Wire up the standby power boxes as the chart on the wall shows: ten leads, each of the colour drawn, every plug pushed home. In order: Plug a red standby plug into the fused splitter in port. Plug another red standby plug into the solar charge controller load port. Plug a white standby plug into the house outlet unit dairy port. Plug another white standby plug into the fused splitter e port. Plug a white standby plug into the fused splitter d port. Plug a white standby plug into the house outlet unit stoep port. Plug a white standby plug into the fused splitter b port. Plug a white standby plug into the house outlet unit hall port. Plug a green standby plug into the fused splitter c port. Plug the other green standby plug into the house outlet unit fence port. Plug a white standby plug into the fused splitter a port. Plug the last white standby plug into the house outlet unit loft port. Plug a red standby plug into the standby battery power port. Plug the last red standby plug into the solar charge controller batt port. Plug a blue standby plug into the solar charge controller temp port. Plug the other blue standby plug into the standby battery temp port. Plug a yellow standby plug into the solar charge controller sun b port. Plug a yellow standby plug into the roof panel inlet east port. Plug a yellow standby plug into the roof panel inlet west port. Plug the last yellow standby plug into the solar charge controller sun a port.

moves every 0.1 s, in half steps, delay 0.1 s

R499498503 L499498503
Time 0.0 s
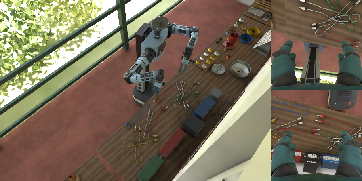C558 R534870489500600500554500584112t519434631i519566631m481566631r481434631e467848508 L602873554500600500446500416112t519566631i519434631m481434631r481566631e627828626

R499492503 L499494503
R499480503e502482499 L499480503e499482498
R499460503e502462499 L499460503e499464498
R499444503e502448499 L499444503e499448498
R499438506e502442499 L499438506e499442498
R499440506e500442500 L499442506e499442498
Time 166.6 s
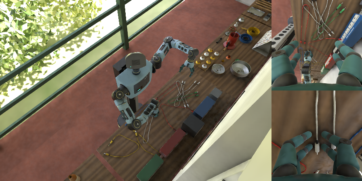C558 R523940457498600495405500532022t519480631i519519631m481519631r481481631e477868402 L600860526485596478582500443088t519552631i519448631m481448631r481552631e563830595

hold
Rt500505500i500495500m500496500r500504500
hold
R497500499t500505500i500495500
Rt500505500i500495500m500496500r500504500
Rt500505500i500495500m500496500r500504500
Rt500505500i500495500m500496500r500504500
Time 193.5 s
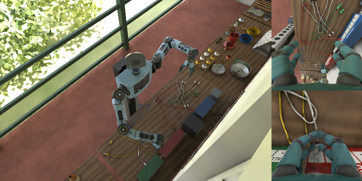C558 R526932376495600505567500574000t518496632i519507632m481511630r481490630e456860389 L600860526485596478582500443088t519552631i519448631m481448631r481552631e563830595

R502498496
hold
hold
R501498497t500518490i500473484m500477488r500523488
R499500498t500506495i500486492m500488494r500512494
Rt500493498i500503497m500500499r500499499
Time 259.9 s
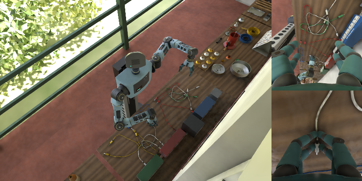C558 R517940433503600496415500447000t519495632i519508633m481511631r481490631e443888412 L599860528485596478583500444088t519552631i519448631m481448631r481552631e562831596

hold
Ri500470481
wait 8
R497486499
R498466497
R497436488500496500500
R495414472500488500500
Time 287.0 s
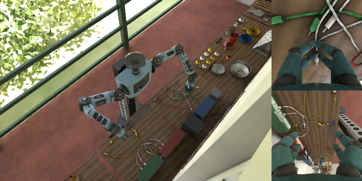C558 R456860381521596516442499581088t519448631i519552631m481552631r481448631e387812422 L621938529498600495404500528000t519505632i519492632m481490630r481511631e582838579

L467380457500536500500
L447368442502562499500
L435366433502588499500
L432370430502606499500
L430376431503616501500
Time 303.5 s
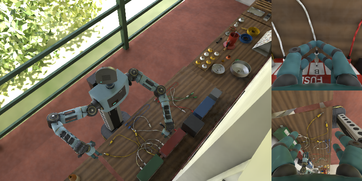C558 R404860348521596516442499581088t519448631i519552631m481552631r481448631e335812390 L549932403496600504571500570000t519505632i519492632m481490630r481511631e534853472

L507498496
L507500496
L507500496
hold
hold
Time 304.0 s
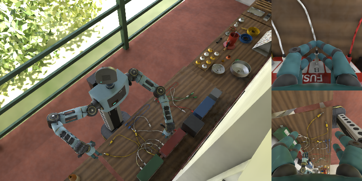C558 R404860348521596516442499581088t519448631i519552631m481552631r481448631e335812390 L550932402496600504571500570000t519505632i519492632m481490630r481511631e533853471

hold
hold
L503498498
L507498496
L508498494
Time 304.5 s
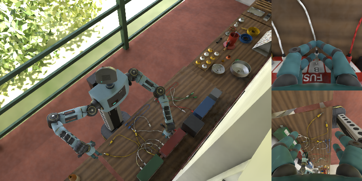C558 R404860349521596516442499581088t519448631i519552631m481552631r481448631e335812390 L550932401496600504571500570000t519505632i519492632m481490630r481511631e533853470

L508498494
hold
hold
hold
hold
Lt499482490i500527484m500523488r500476487
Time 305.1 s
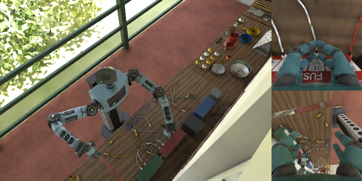C558 R404860349521596516442499581088t519448631i519552631m481552631r481448631e335812390 L551931401496600504571500570000t519505632i519492632m481490630r481511631e531854468

Lt499494495i500514492m500512494r500487494
L500500500t499506498i500498497m500499499r500500499
Lt499511499i500492499m500495501r500505500
L499504503495498496500t499511500i500490500m500494501r500505500
L496508505492496491500t500507501m500495501r500505501
Lt500502500i500497500m500498500r500502500
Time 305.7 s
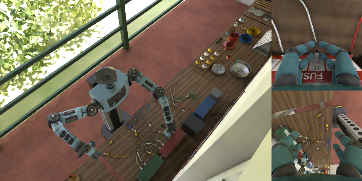C558 R405860348521596516442499581088t519448631i519552631m481552631r481448631e335812390 L551932400496600504571500570008t519513630i519488631m481487631r481514631e532854469

Lt500499500
hold
L498500504
hold
hold
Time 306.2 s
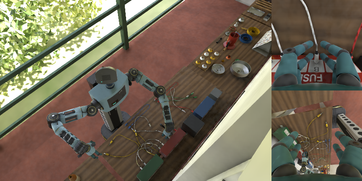C558 R404860348521596516442499581088t519448631i519552631m481552631r481448631e335812390 L551933401500600500570500572016t519516631i519484631m481484631r481516631e533854472

hold
Lt500496500i500504500m500505500r500496500
hold
Lt500496500i500504500r500496500
Lt500496500i500504500r500495500
Lt500496500i500504500m500499500r500501500
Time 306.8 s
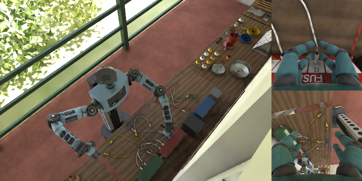C558 R404860348521596516442499581088t519448631i519552631m481552631r481448631e335812390 L551933401500600500570500572009t519512631i519487631m481487631r481514631e533854472

Lt500496500i500504500r500501500
Lt500495500i500505500
Lt500495500i500505500
Lt500494500i500506500m500501500
Lt500497499i500507499
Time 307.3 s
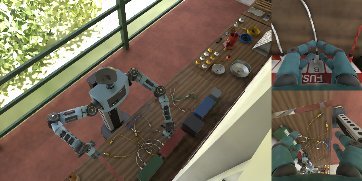C558 R404860348521596516442499581088t519448631i519552631m481552631r481448631e335812390 L551933401500600500570500572001t518508632i519490632m481486631r481514631e533854472

Lt500492496i500511495m500508497r500492497
Lt500483491i500524487m500522490r500478490
Lt500475485i500534477m500532481r500468481
Lt500474484i500536474m500533479r500467479
Li500536475
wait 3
L503498498
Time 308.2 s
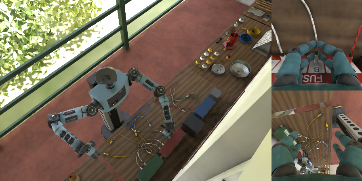C558 R404860348521596516442499581088t519448631i519552631m481552631r481448631e335812390 L551933401500600500570500572000t518507632i519492632m481489631r481511630e533854472

L508498494
L513498491
L515498487
L515500487
L515500487
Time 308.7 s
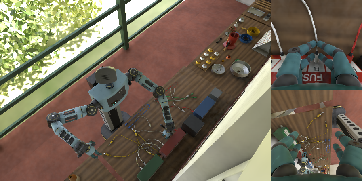C558 R404860349521596516442500581088t519448631i519552631m481552631r481448631e335812390 L551933400500600501570500572000t518507632i519492632m481489631r481511630e532854470

L513500491
hold
hold
hold
hold
R523512506500502500500t500511500i500488500m500488500r500511500 L506500498t500480488i500530480m500527484r500473484
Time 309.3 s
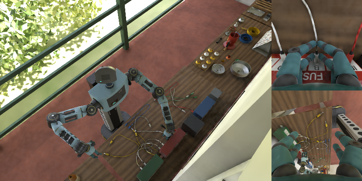C558 R404860349521596516442500581088t519448631i519552631m481552631r481448631e335812390 L552933400500600501570500572000t518507632i519492632m481489631r481511630e531854468

R544526516498508501500 L499500503t500504499i500503496m500503498r500498498
R574544527498522504500t500511500i500488500m500488500r500511500 L499500503t500532501i500469501m500471502r500530502
R596558539497540507500t500511500i500488500m500488500r500511500 L499498503t500539501i500456500m500459501r500540501
R613568550495566511500t500511500i500488500m500488500r500511500 L497488507t500536499i500458499m500461499r500539499
R621574561496588515500t500512500i500488500m500488500r500512500 L493472512t500519497i500477497m500479498r500521498e516480516
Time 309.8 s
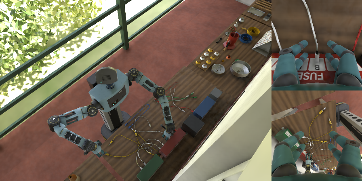C558 R414866352520597513451499587061t519462631i519538631m481538631r481461632e338813385 L552933399500600500570500572047t518534634i519470634m481468633r481532633e532854470

R625578568495602518500t500512500i500488500m500488500r500512500 L480450523i500492498r500508498
R626578569497612517500t500511500i500488500m500489500r500513500 L468436538500502500500
R617580578498616516500t500506499i500490498m500490498r500510498 L459430568498506501500
R603578592501618516500t500504500i500496500m500496500r500505500 L458426598497514499500
R586578613504616517500t500507498i500490497m500490497r500510497e657642462 L469420619496528498500
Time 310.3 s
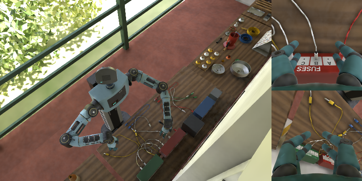C558 R438883364510599500516498599026t519479631i519521631m481521631r481478631e356838362 L548924404501600499571500571088t518552631i519448631m481448631r481552631e538849479

R571576628507614517500t500514495i500481493m500481493r500520493e642592479 L483414632495542496500
R562578635509606513500t500499501i500501501m500501501r500499501e625558488 L496412633493556497500
R554578630511592512500t500494502r500493502e612554502 L500410633492566496500
R546572616510568508500e593554512 L503410630491572497500
R536560596508542504500r500495501 L503410630491574497500
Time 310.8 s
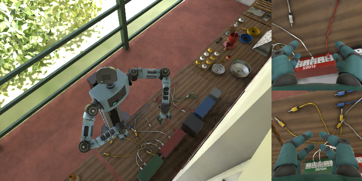C558 R454901390498600503584500555018t519482631i519516630m481516630r481484630e385860357 L545905432504600492590500543088t518552631i519448631m481448631r481552631e545840509

R526544574503522501500 L503410630489574498500
R517532554 L503410630487574499500
R510518532i500501500m500501500 L503410630488574501500
R503508515502500499500 L505410629489574502500
L504408628488574503500
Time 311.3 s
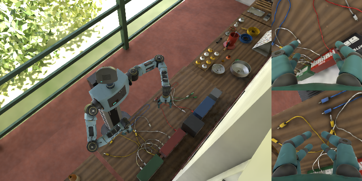C558 R459908403498600504590500543022t519480631i519519631m481519631r481481631e396868361 L546887458499598482600500493088t518552631i519448631m481448631r481552631e535833540

L504408628489572505500
L504408628489566505500
L504410625492554506500e431504559
L503420611495538503500e443510541
L501434595498524504500
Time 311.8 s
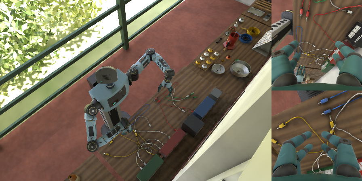C558 R459909403498600505590500543023t519480631i519519631m481519631r481481631e396868361 L547868483487597477587499450088t518553631i519448631m481448631r481552631e518831559

L501450569
L500464550
L500478529
hold
hold
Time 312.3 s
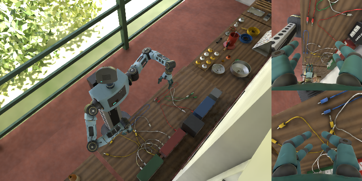C558 R459909403498600505590500543023t519480631i519519631m481519631r481481631e396868361 L548860495485596477583500444088t518553631i519448631m481448631r481552631e511832564

L497496502
hold
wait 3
R494500499 L493498497
hold
hold
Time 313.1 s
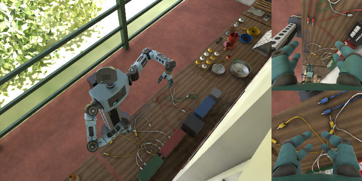C558 R459909403498600505590500543023t519480631i519519631m481519631r481481631e396868361 L548860496484596478583501444088t518553631i519448631m481448631r481552631e511832564

hold
R497500499
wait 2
B501502500
B502510500
B505521500
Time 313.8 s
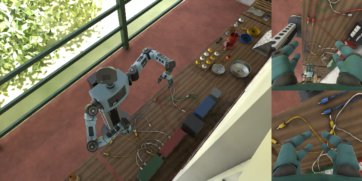C558 R459909403498600505590500543023t519480631i519519631m481519631r481481631e396868361 L547860495484596478583501444088t518553631i519448631m481448631r481552631e511832564

B508532500
B510542500
B512550499
B513555499
B514557500
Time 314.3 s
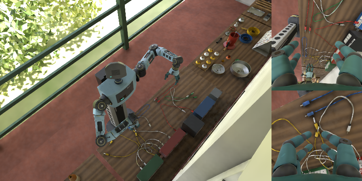C558 R478909415498600505590500543023t519480631i519519631m481519631r481481631e412868371 L566860507484596478583501444088t518553631i519448631m481448631r481552631e527832574

B514557500
B513555500
B512550500
B510543500
B508534499
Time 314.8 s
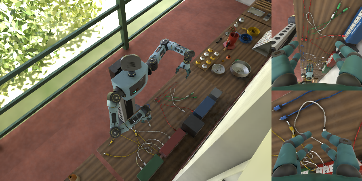C558 R504909431498600505590500543023t519480631i519519631m481519631r481481631e438868388 L593860524484596478583501444088t518553631i519448631m481448631r481552631e553832590

B505523499
B503511500
hold
hold
hold
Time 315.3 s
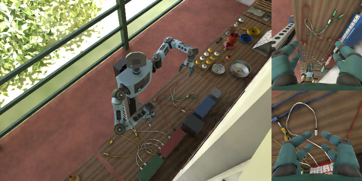C558 R510909435498600505590500543023t519480631i519519631m481519631r481481631e447868393 L599859527484596478582501443088t518553631i519448631m481448631r481552631e563832596

hold
hold
hold
hold
hold
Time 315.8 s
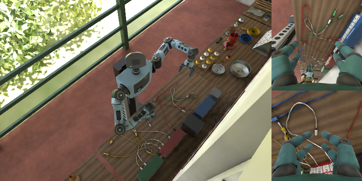C558 R511909436498600505590500543023t519480631i519519631m481519631r481481631e448868393 L600860528484596478582501443088t518553631i519448631m481448631r481552631e563832596

R496518501
R496540501500502500500
R496568501500504500500
R496588501500506500500
R496592501499506498500
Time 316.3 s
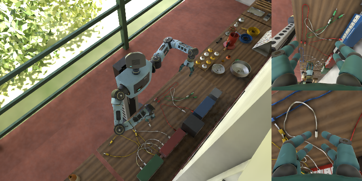C558 R510916435498600505591500542023t519480631i519519631m481519631r481481631e446870394 L599860528484596478582501443088t518553631i519448631m481448631r481552631e563832596

R494586502
R494568502
R496548501
R496528501
hold
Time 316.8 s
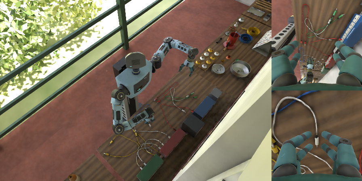C558 R510931436498600505592500540023t519480631i519519631m481519631r481481631e443874397 L599860528484596478582501443088t518553631i519448631m481448631r481552631e563832596

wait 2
R497500499
hold
R499504498
R499514496
R499524496500502500500
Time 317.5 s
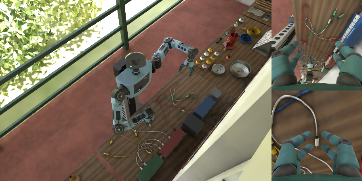C558 R510932435498600505592500540023t519480631i519519631m481519631r481481631e443874398 L599860528484596478582501443088t518553631i519448631m481448631r481552631e563832596

R501532494
R499534496
R499532498
R497526499
R499518498
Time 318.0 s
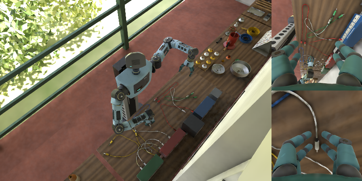C558 R510938435498600505592500539023t519480631i519519631m481519631r481481631e443876399 L599860527484596478582501443088t518553631i519448631m481448631r481552631e563832596

R499512498
hold
hold
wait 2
R497502499t500505500i500495500m500496500r500504500
hold
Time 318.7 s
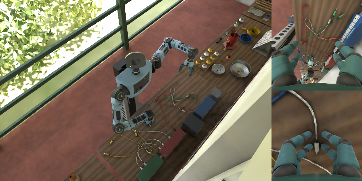C558 R510940434498600504592500539023t519480631i519519631m481519631r481481631e443876399 L599860528484596478582501443088t518553631i519448631m481448631r481552631e563832596

Rt500505500i500495500m500495500
Rt500505500i500494500m500495500r500504500
Rt500505500i500495500m500495500r500504500
Rt500505500i500495500m500495500r500504500
R496502501t500505500i500494500m500495500r500504500
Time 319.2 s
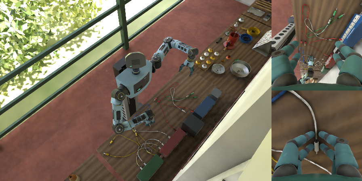C558 R511940434499600504592500539007t519488631i519512631m481515631r481485631e443876399 L599860528484596478582501443088t518553631i519448631m481448631r481552631e563832596

Rt500505500i500494500m500495500r500504500
R496502501t500505500i500494500m500499500r500499500
Rt500506500i500493500r500499500
Rt500507499i500492499
Rt500507497i500491496m500493498r500507498
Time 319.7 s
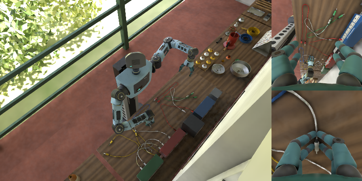C558 R511940434499600504592499539000t519493633i519508633m481513632r481487631e443876399 L599860528484596478582501443088t518553631i519448631m481448631r481552631e563832596

R496502501501500502500t500514493i500480489m500482493r500518493
Rt500520488i500471482m500473486r500526487
Rt500522487i500469480m500471484r500527485
Rm500472484
hold
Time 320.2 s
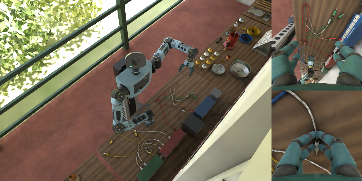C558 R510940434498600505592500539000t519494632i519507633m481511631r481490631e443876399 L599860528484596478582501443088t518553631i519448631m481448631r481552631e563832596

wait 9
R497486499
R499468498
R504438495
R512412489500496500500
R525386483500488500500
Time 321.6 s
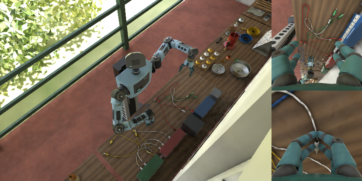C558 R511936434498600505592500539000t519494632i519507633m481511631r481490631e443875398 L599860527484596478582501443088t518553631i519448631m481448631r481552631e563832596

R537368473500478500500
R545358467500468500500e559450470
R549356465500462500500e568424461
R549358465498462501500e569398456
R549360465497462499500e564384459
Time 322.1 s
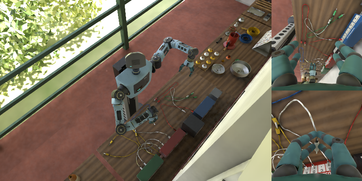C558 R518910429498600505585499552000t519494632i519506633m481510631r481490631e452866393 L599860527484596478582501443088t518553631i519448631m481448631r481552631e563832596

R545366467491464494500e554384469
R541372465485468488500e534390475
R530388448483476485500
R517412426487486487500t500520489
R492464399494492494500
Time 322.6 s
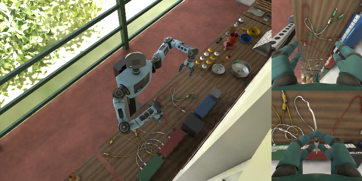C558 R528884421502600498570500571000t519495632i519506632m481510631r481490631e461844386 L599860528484596478582501443088t518553631i519448631m481448631r481552631e563832596

R470514380502496503500
R452552368508498509500
R444570367511500512500
R437582374511502512500
R434592383509502511500
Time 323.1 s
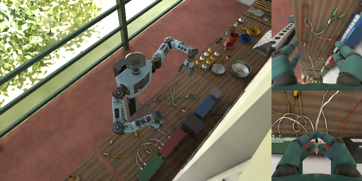C558 R523885398501600499568500574000t519495632i519506632m481510631r481490631e449843384 L599860527484596478582501443088t518553631i519448631m481448631r481552631e563832596

R428606399
R425616413502500503500
R421624425
R424626430
R440622429
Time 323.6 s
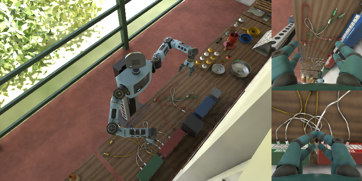C558 R510906377496600505568499573000t519495632i519506632m481510631r481490631e436847386 L599860527484596478582501443088t518553631i519448631m481448631r481552631e563832596

R462616429
R491596436
R514576445
R521550459
R521532474
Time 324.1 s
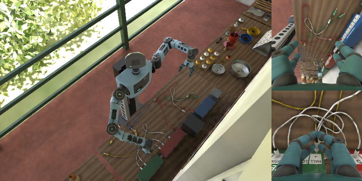C558 R503926365496600505568499573000t519495632i519506632m481510631r481490631e436853387 L599860527484596478583501444088t518553631i519448631m481448631r481552631e563832596

R513518487
hold
hold
hold
hold
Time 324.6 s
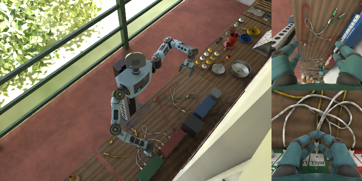C558 R506932360496600504568500573000t519495631i519506632m481510631r481490631e441856388 L599860527484596478582501443088t518553631i519448631m481448631r481552631e563832596

hold
hold
R501498502
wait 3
R502498496500502500500
R506496494500504500500
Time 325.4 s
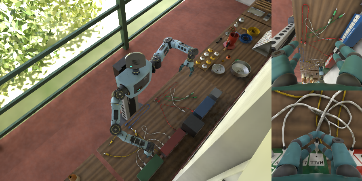C558 R506932360496600504568500573000t519495631i519506632m481510631r481490631e441856388 L599860527484596478582501443088t518553631i519448631m481448631r481552631e563832596

R507496493
R507498493
R506498494
R506498494
R506498494
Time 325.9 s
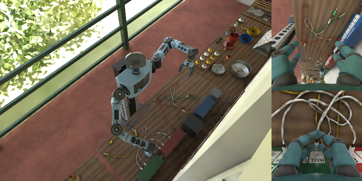C558 R508932359496600504569500572000t519495631i519506632m481510631r481490631e443856388 L599860527484596478582501443088t518553631i519448631m481448631r481552631e563832596

R506498494
hold
hold
hold
R502500496
R506500494
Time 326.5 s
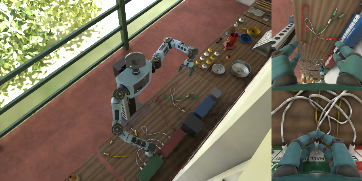C558 R509932358496600504569500572000t519495631i519506632m481510631r481490631e445856388 L599860528484596478582501443088t518553631i519448631m481448631r481552631e563832596

R507500493
R507500493
hold
hold
hold
